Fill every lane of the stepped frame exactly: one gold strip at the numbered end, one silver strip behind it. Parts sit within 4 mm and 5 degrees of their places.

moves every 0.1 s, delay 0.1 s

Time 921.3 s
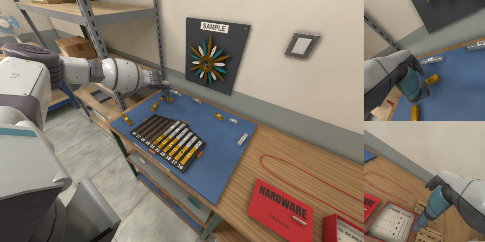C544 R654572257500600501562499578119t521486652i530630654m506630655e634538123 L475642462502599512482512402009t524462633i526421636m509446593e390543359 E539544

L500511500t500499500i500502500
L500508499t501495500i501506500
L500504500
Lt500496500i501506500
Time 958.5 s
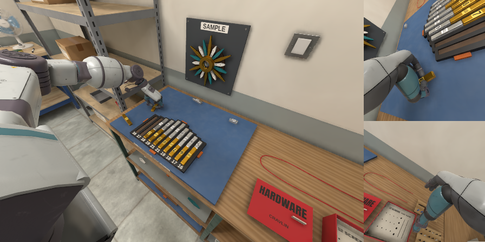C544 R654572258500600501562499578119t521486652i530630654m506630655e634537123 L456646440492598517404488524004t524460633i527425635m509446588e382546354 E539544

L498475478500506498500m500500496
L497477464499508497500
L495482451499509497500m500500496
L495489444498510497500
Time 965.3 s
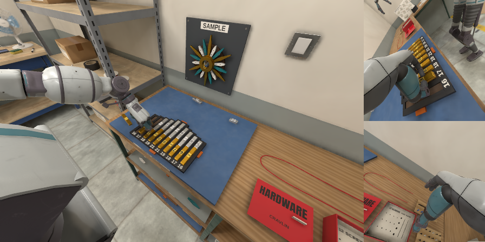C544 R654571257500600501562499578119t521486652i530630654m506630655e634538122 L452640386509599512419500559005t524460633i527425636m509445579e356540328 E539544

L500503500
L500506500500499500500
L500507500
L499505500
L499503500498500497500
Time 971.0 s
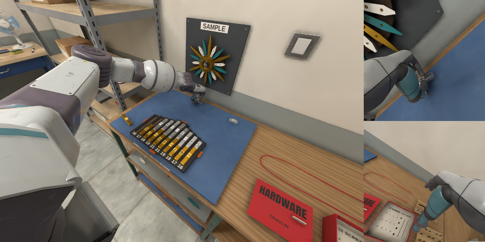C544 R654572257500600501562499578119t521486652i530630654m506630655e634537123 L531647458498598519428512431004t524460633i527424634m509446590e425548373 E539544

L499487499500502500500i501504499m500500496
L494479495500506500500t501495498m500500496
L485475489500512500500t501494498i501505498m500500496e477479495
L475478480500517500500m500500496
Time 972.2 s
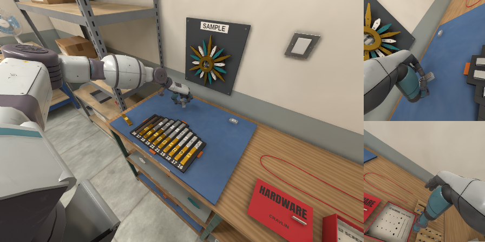C544 R654572257500600501562499578119t521486652i530630654m506630655e634538122 L502634434509598518402512486005t524460633i527424635m509445580e390543359 E539544

L463500469499521500500
L462501469498522500500e477498483
L462501469498522500500e480497484
L462501469499522500500e481498484
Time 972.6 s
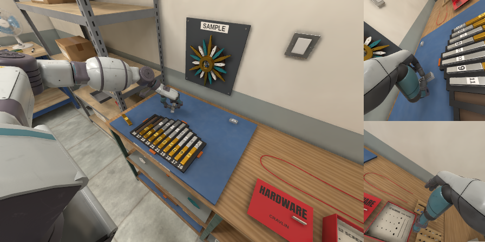C544 R654571257500600501562499578119t521486652i530630654m506630655e634538122 L487634421514598514402512515005t524459633i527424635m509445580e379544351 E539544

L462500470499521500500e482497485
L463504470499521501500e486497488
L466508473499522501500
L472512478499520501500
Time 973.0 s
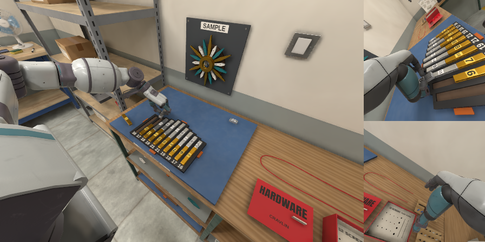C544 R654572257500600501562499578119t521486652i530630654m506630655e634538123 L473635409518598510410512542005t524459633i527424635m509445580e371543345 E539544

L481516485498516501500
L489513492498511501500
L496508496
hold
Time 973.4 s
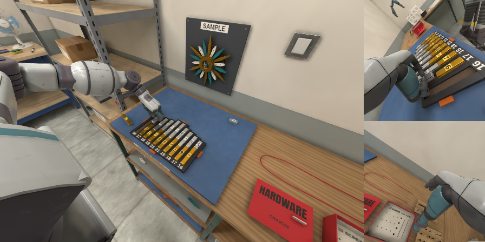C544 R654572257500600501562499578119t521486652i530630654m506630655e634538122 L466640404519598505420512559005t524459633i527424635m509445580e370543344 E539544

L500500500
hold
hold
hold
hold
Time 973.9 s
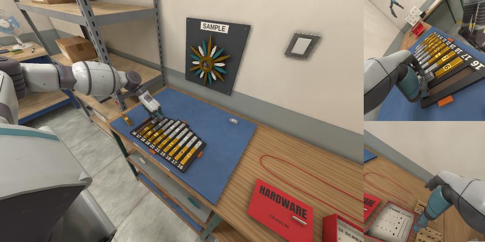C544 R654572257500600501562499578119t521486652i530630654m506630655e634537123 L466640403518598504421512560005t524459633i527424635m509445580e371544345 E539544

L499504499
L499507498
L498508497
L498506497500500499500
L497505498498500496500
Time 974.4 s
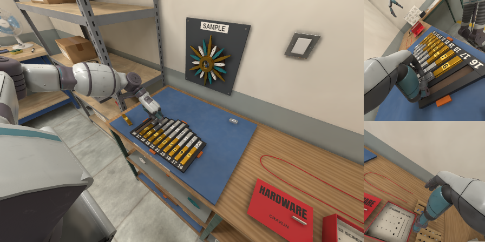C544 R654572257500600501562499578119t521486652i530630654m506630655e634537123 L465642403518598505421512560005t524459633i527424635m509445580e371544345 E539544

L498504500496500494500
L498503501496500494500
L499502501497500497500
hold
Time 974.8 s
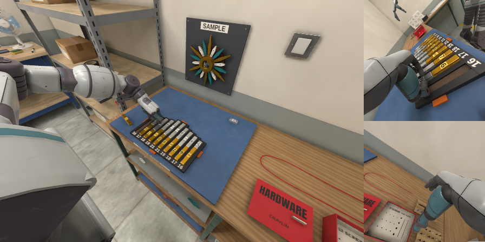C544 R654572257500600501562499578119t521486652i530630654m506630655e634538123 L465644402525597501422519559005t524459633i527424635m509445580e371545345 E539544

hold
hold
hold
hold
L500501500t501497499i500503499
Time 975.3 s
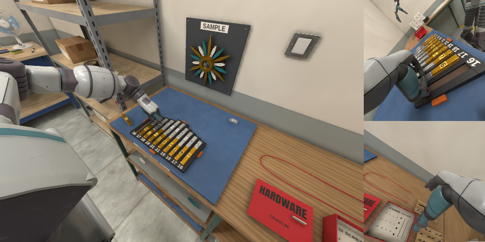C544 R654572257500600501562499578119t521486652i530630654m506630655e634537123 L465644402525597499422521559004t524459633i527424635m509445580e372545345 E539544

Lt500501500i500501500
L500500500i500499500
L500497500
L500489500t500502500i500498500
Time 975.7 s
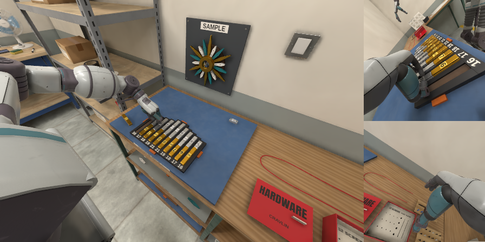C544 R654572257500600501562499578119t521486652i530630654m506630655e634537123 L465644402525597500422520559005t524460633i527424636m509445580e372545345 E539544

L498481500500497500500t500502500i500498500m500501503
L493477500499491500500t500502500m500500507
L486479501499485501500m500501509
L480486502499482502500m500500508
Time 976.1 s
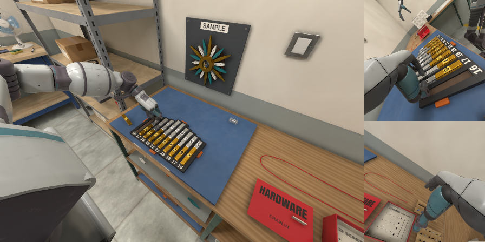C544 R654572257500600501562499578119t521486652i530630654m506630655e634537122 L463637402525597501417521552008t524462633i527422635m509445585e368543342 E539544

L476494503499481502500m500500506
L474500503498480502500
L473500503498480501500m500500502
L473500503499480501500
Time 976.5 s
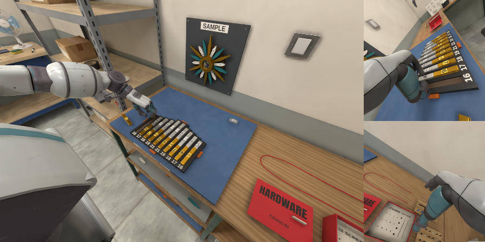C544 R654572257500600501562499578119t521486652i530630654m506630655e634538122 L454634404521598505406518528008t524462633i527421635m509445592e359540332 E539544

L473500503499481502500
L474500503498481502500e483496475
L474500503498480501500e484496475
L474500504498480501500
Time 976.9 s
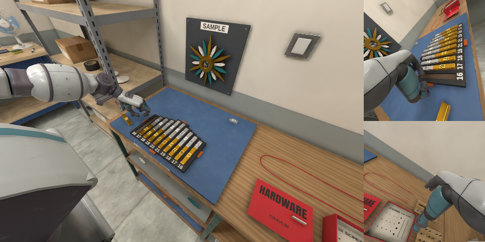C544 R654572257500600501562499578119t521486652i530630654m506630655e634538123 L443634405517598507401517501008t524462633i527421635m509446593e352538323 E539544

L473500504498480501500
L473500503498480501500
L473500503498480501500
L474499504498480500500
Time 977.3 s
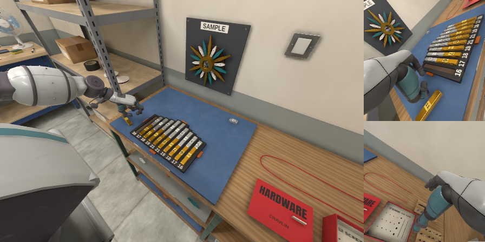C544 R654572257500600501562499578119t521486652i530630654m506630655e634538122 L432635407513599508405515473008t524462633i527421635m509446593e347535314 E539544

L474500504498481500500
L476507503498481500500
L478512503498481501500
L485516502498484500500
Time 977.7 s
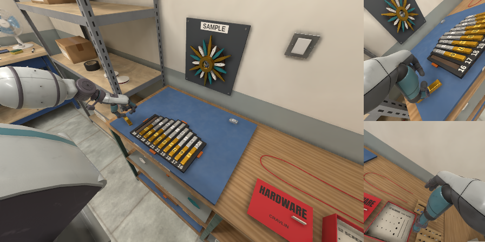C544 R654572257500600501562499578119t521486652i530630654m506630655e634538123 L421636408511599508416513448008t524462633i527421635m509446593e345530308 E539544

L491514502499488500500
L496510501
L499503500500498501500
hold
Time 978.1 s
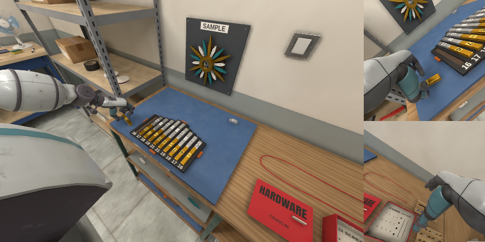C544 R654572257500600501562499578119t521486652i530630654m506630655e634537122 L418641409509599508424512436008t524462633i527421635m509446593e345527308 E539544

L500500499500500500500
hold
hold
hold
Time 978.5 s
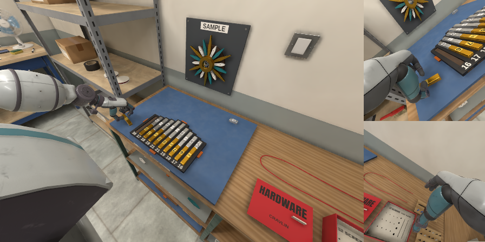C544 R654572257500600501562499578119t521486652i530630654m506630655e634537123 L418641409509599508424512436008t524462633i527421635m509446593e345527308 E539544

L500506500
L500512499500499500500
L500514499
L500512500t500498500i500502500
L500507501t500495500i500505500
